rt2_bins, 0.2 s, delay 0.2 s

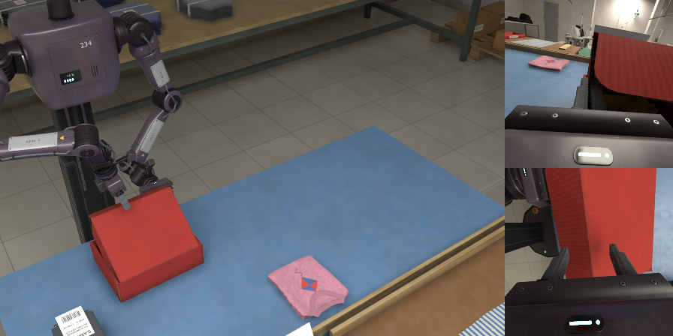R 410 -29 240, -2 23 -97, 100 -3 -3, 64. L 406 132 141, 100 6 2, 5 -100 8, 3. Base. Camera 1748 -429 1350, -67 45 -60, 56 83 -1

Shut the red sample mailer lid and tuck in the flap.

0 128 130 123 128 128 128 106 128 128 128 128 128 128 246 128 128 128
